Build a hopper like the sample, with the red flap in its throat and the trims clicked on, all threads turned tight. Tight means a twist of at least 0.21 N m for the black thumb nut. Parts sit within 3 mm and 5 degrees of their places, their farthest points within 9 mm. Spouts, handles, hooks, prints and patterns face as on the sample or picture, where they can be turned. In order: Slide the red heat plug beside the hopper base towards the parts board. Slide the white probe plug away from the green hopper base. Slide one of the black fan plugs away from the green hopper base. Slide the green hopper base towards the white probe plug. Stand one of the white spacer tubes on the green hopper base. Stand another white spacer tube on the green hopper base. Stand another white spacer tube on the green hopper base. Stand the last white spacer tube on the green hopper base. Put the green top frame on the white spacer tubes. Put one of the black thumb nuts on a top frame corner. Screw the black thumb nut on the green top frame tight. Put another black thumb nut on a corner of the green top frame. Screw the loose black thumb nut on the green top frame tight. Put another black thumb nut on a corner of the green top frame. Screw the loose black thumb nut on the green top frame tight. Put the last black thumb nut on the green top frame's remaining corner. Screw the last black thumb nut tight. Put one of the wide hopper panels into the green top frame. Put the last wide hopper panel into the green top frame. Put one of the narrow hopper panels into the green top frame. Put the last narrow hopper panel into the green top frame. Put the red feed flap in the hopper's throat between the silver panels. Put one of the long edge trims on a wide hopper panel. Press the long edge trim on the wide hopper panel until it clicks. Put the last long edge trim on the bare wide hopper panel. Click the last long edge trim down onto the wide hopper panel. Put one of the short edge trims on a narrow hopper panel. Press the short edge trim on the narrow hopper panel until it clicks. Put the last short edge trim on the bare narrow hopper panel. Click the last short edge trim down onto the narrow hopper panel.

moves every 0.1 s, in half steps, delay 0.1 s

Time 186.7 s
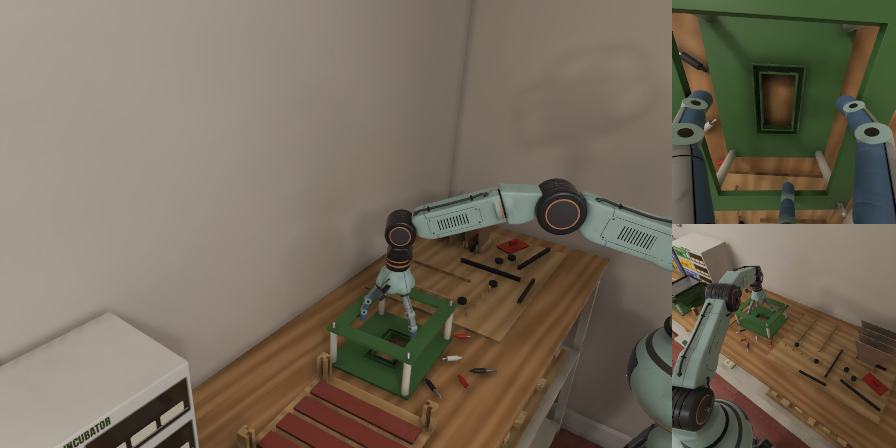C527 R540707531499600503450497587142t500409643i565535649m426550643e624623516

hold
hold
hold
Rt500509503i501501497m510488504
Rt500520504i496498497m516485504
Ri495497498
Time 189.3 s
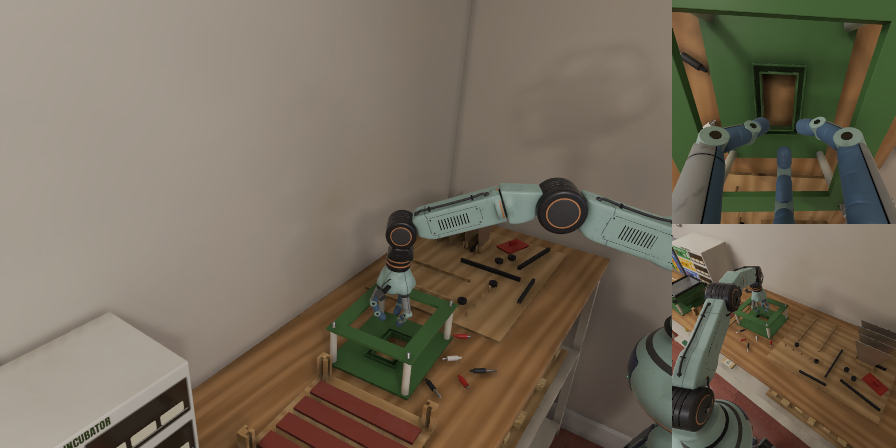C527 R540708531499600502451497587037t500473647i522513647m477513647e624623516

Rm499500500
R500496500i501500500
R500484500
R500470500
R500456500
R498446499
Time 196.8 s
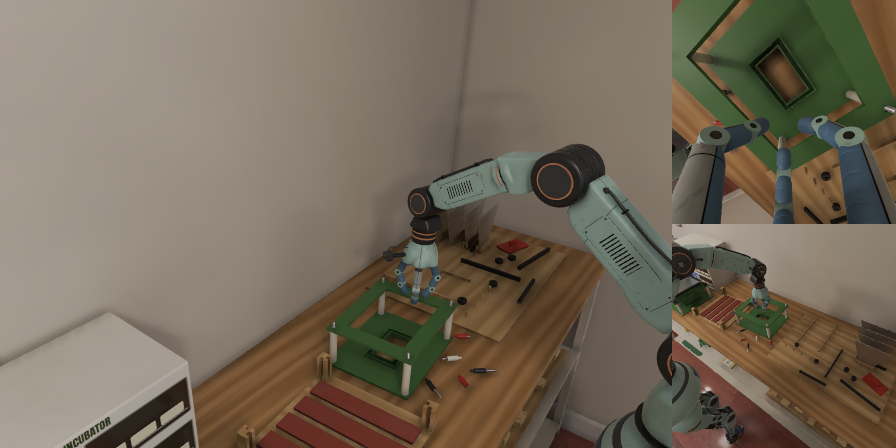C527 R557693540494600494523507597038t500473647i523513647m477513647e611593484

R572500580498520499500
R570500579498520499500
R571500582498522499500
R571500582496522498500
R574502584496522498500
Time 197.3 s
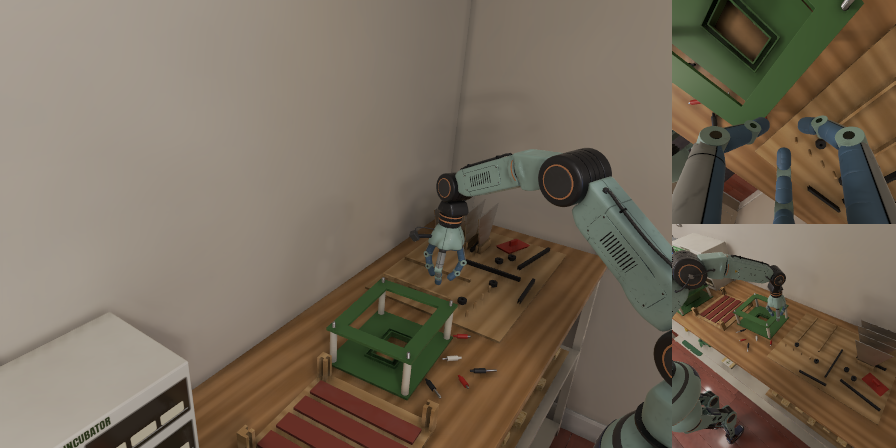C527 R577693562494600493542509590038t500473647i523513647m477513647e620601497

R572502580498522499500
R571508578498520499500
R559536565498518499500
R544568551498514499500
R523588529
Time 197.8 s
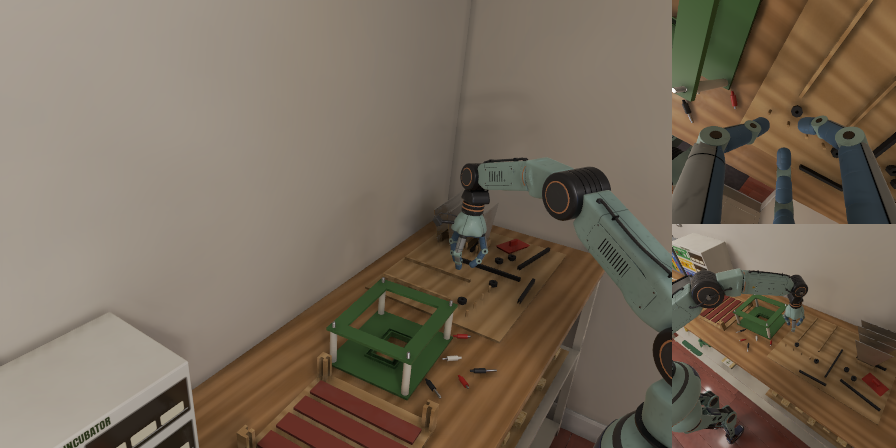C527 R595698582493599491558512580038t500473647i523513647m477513647e628618510

R508594511
R500578500
R499556497
R498528499
R500508500
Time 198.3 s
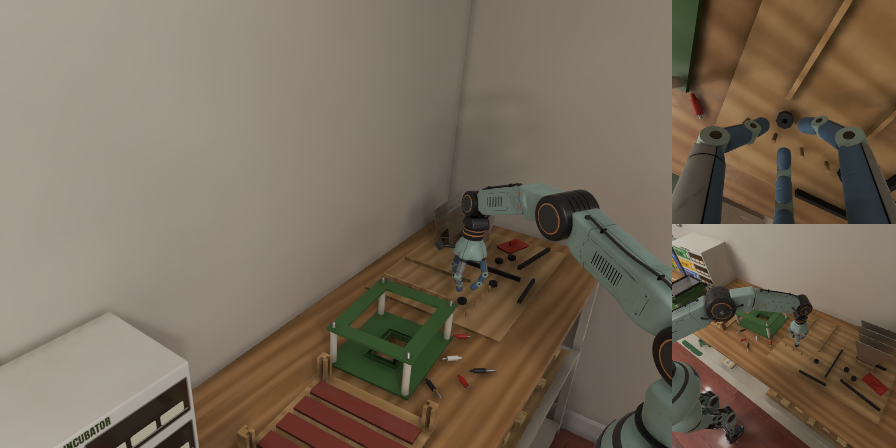C527 R597718585493599491560512579038t500473647i523513647m477513647e628628513

hold
hold
hold
R501514498
R502530496500502500500
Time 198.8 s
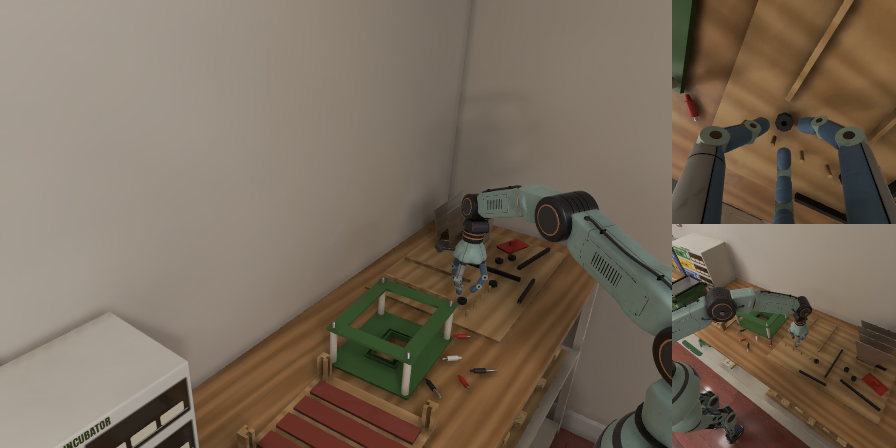C527 R597719585493599491559512580038t500473647i523513647m477513647e628628513

R503534495
R502532496
R501528498
R500524500
R500514500
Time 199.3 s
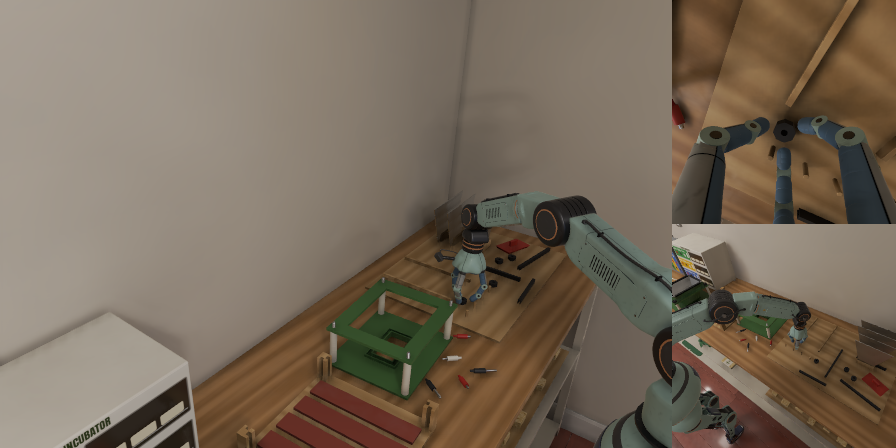C527 R598727584493599491560512579038t500473647i523513647m477513647e627632514

hold
R500500500
hold
Rt500506500i495497500m505497500
hold
Rt500506500i495497500m505497500
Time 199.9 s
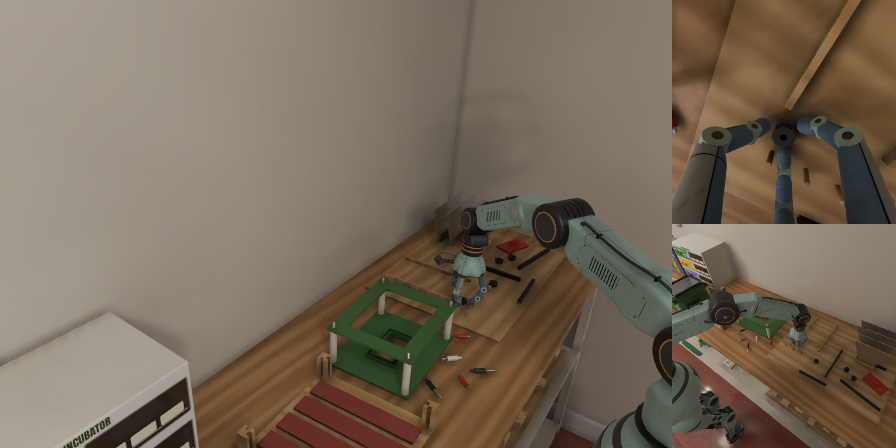C527 R598728584493599491560512579030t500477647i520511647m480512647e627632514

Rt500506500i495497500m505497500
Rt500506500i495497500m505497500
Rt500502499i498499499m502499499
Rt500505497i493496496m507496496
Rt500509495i488493493m512493493
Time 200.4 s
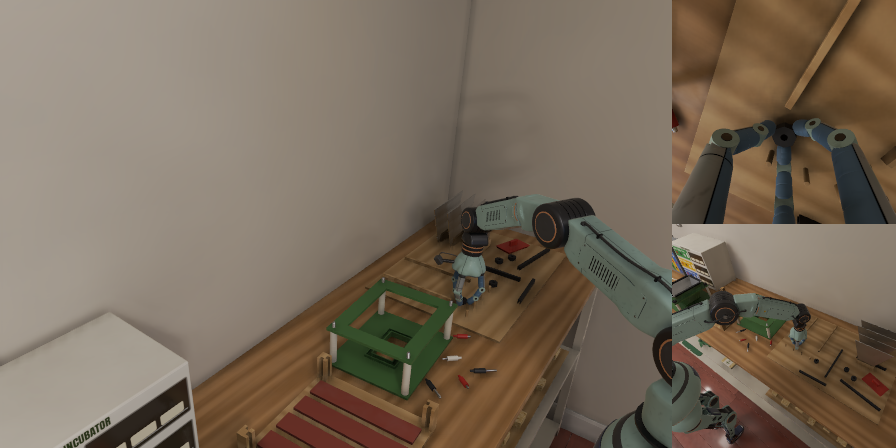C527 R598728584493599491560512579023t500481647i517510647m483510647e627632514

R500498500t500512494i485492492m514492492
R500484500t500511495i486492493
R500468500
R500458500
R500450500
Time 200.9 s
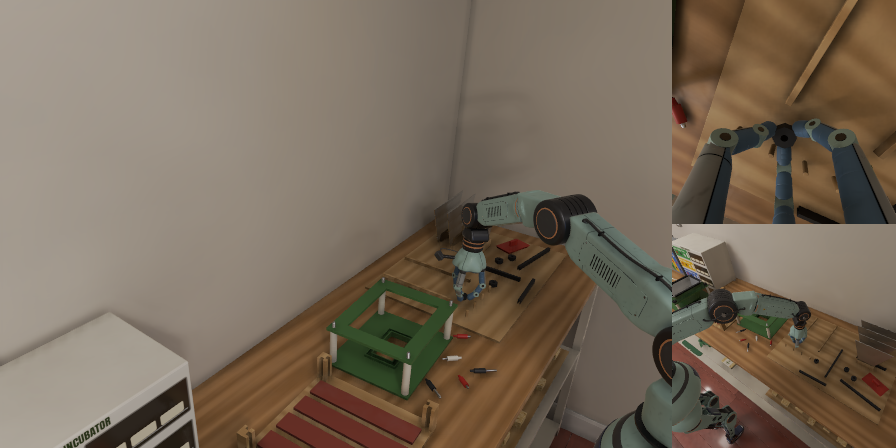C527 R598723584493599491560512579021t500482646i517510646m484509646e628628513

R500432500
R500418496500496500500
R500412482502484501500
R502420465502468501500
R502450447504452502500
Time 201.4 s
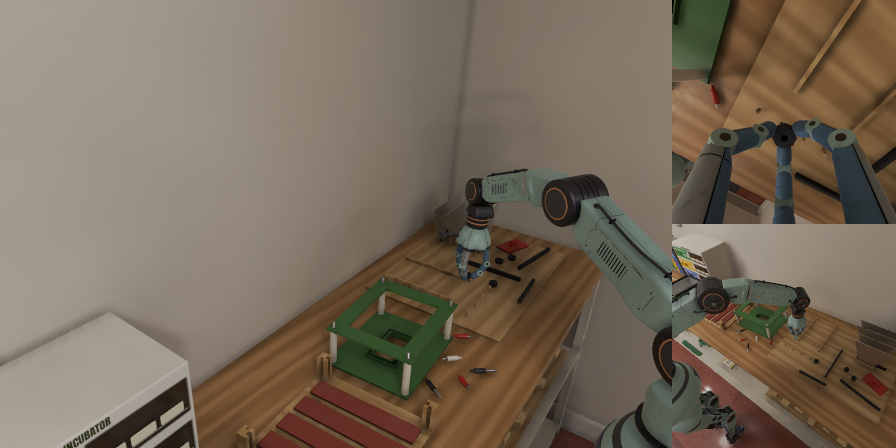C527 R598701580493599492549511586021t500482646i517510646m484510646e629612507

R501482436504442504500
R501494431504438504500
R503496432504438504500
R503496430505438503500
R501496431505438503500
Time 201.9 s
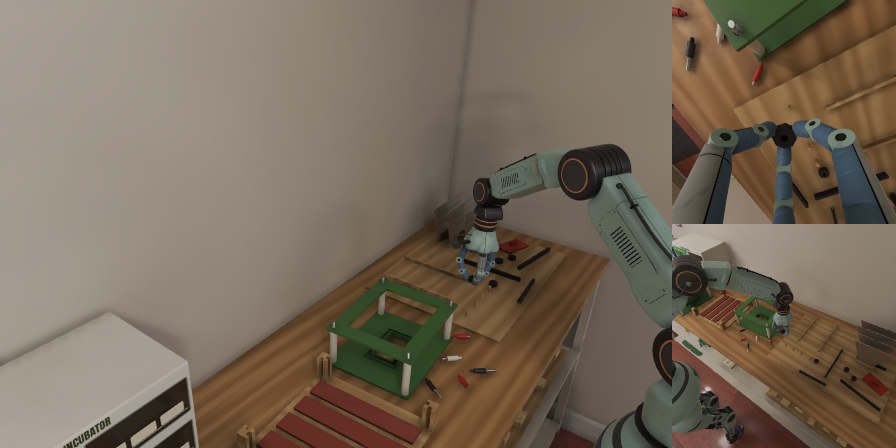C527 R598699562493600494494506600021t500482646i517510646m484510646e629593495

R500496433505438503500
R503496432505438503500
R503496432505438503500
R503496432505438503500
R502496434505438503500
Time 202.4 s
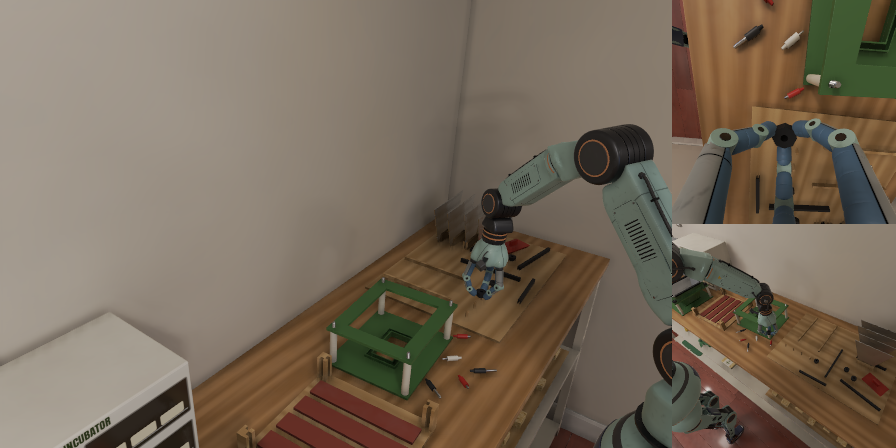C527 R599698543493600496440499580021t500482646i517510646m484510646e630581483

R500496433504438502500
R500496433504438500500
R499496435506438501500
R491496442505438503500
R482496446504438500500
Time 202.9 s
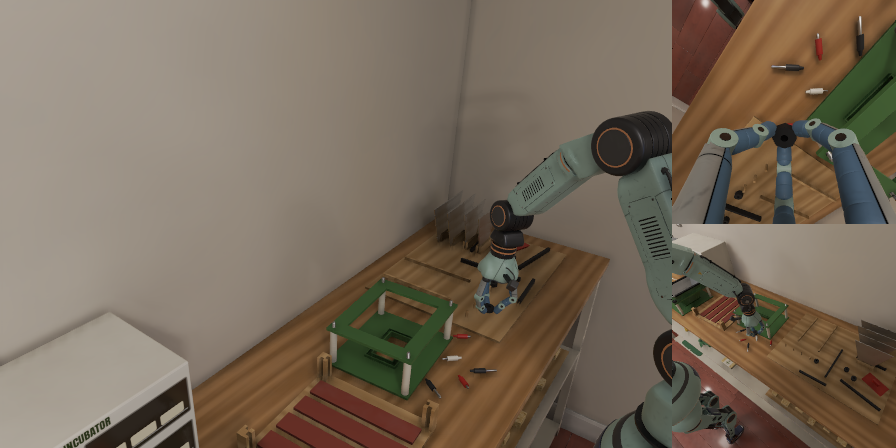C527 R599697525492600498406493532021t500482646i517510646m484510646e631573472

R471498454504438500500
R461498461506438501500
R453496468504440500500
R444496474504438500500
R435496483506438501500
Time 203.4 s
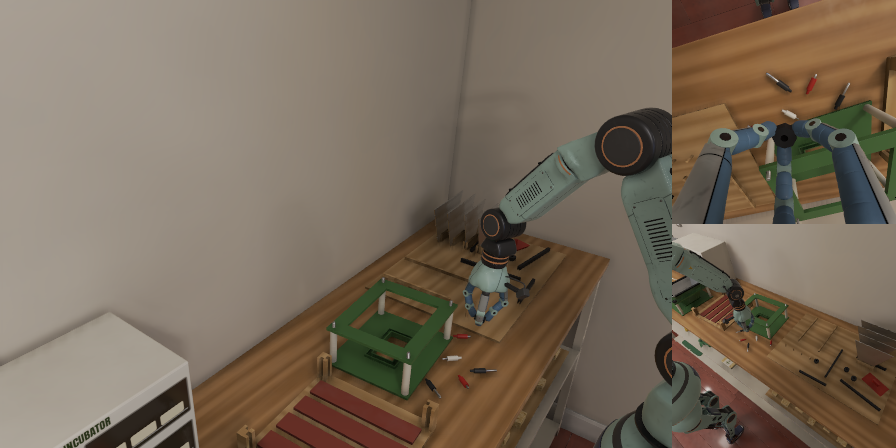C527 R587696515493600500404493473021t500482646i517510646m484510646e627571466

R427496490506438501500
R417498497505438498500t500510496i486491492m513493494
R410498502505440498500
R407496503506440501500
R409496504506440501500
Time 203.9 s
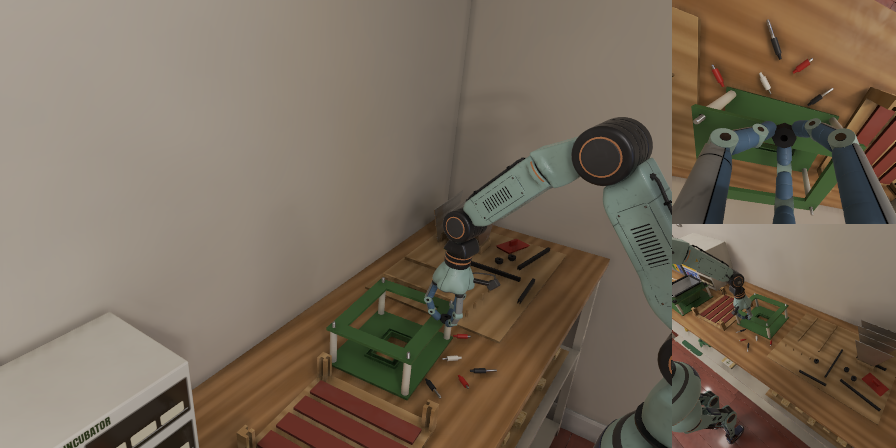C527 R564695514494600502435497424022t500482646i517509646m484510646e616577467

R407498503507438499500
R406498505507438499500
R407496503507438499500
R407496503507438499500
R405498502505438498500
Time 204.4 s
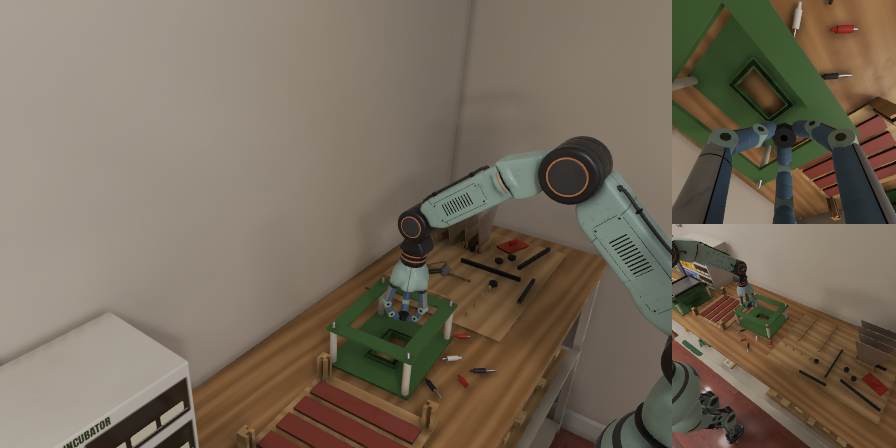C527 R539694515494600504489503401022t500481646i517509646m484510646e603587468

R407498503505440498500
R406496505507438499500
R406496505507438499500
R411498503505442498500
R418498504505446498500
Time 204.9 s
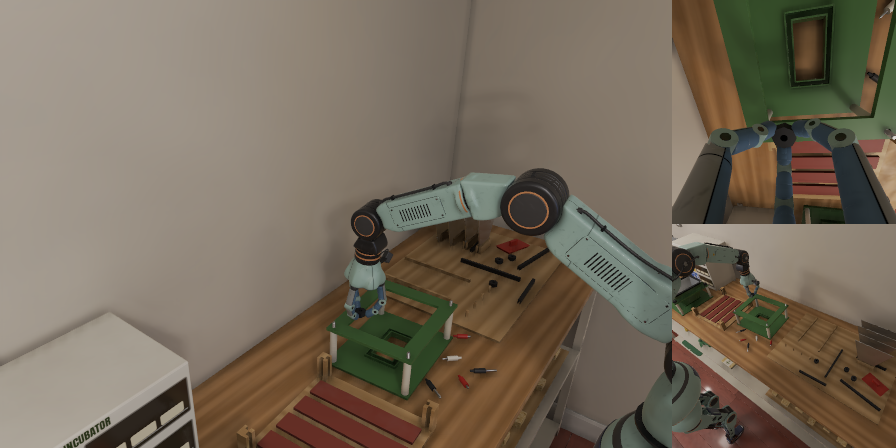C527 R513693515494600505545508411022t500482646i517509646m484510646e589605470

R432498502505456498500
R452498503504468500500
R477498502
R493498501502496501500
hold
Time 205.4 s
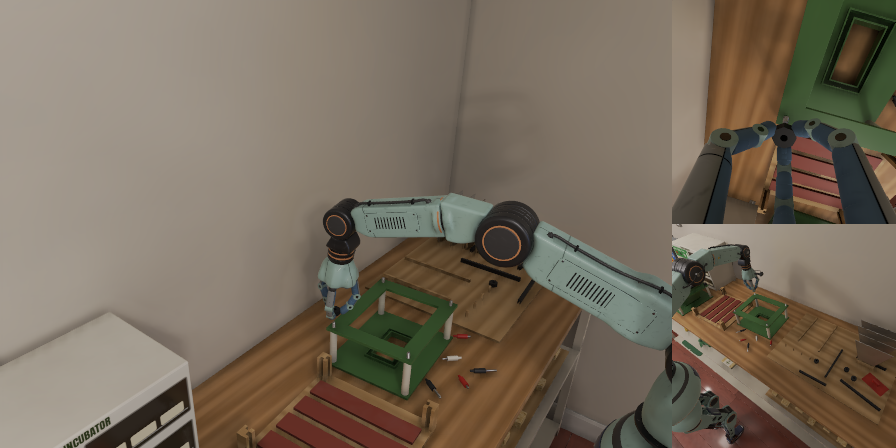C527 R502693516493600507566510426022t500482646i517509646m484510646e582618471

hold
hold
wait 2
R499514502m512492493
R501526503
R501526503
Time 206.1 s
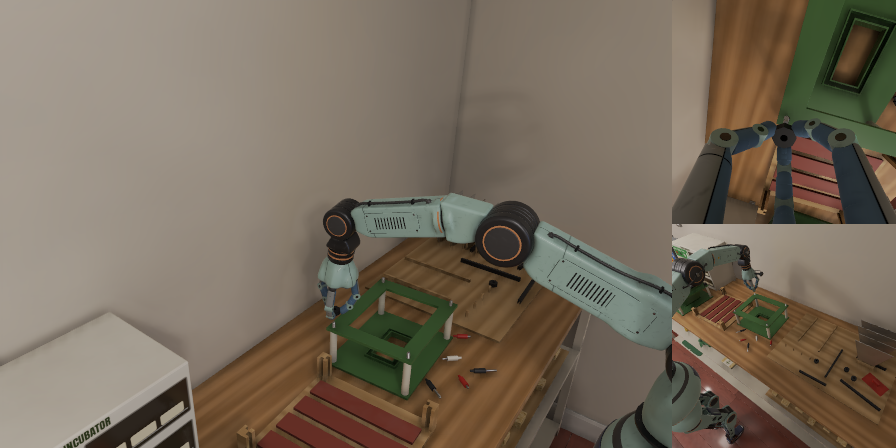C527 R502694516493600507566510426022t500481646i517509646m484509646e582618471

R499516502
R500510500
R500508500
hold
R501502503
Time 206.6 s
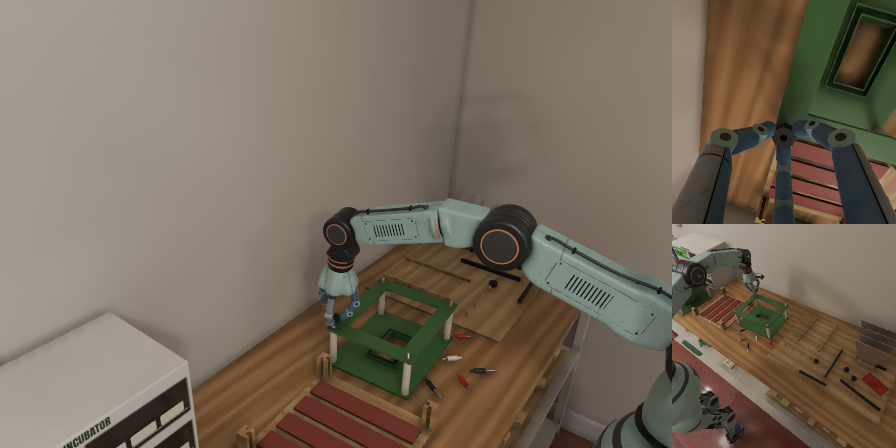C527 R502699516493600507566510426021t500481647i517509646m484509646e581620471

R499502502
R496502500
R496502498
R498502495
R503502495
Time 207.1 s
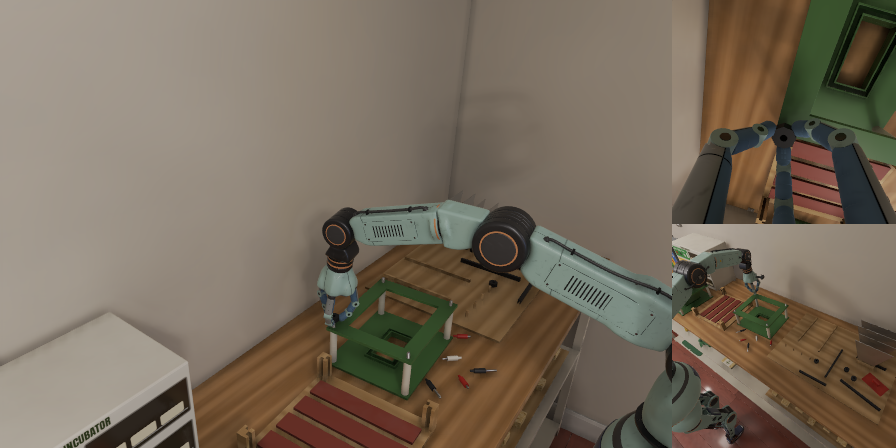C527 R502699516493600507566510426021t500481647i517509646m484509646e581620471

R504504497
R504502502
R504500504
R502500505
R499500506
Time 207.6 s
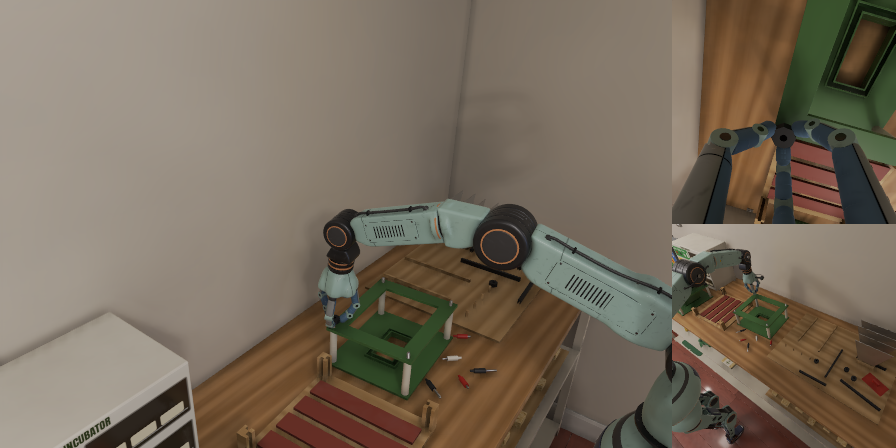C527 R503699516493600507566510426022t500481647i516509646m483509646e581619471

R499502502
R500506500
R500508500t500511495i488491493m514494494
R500510500
hold
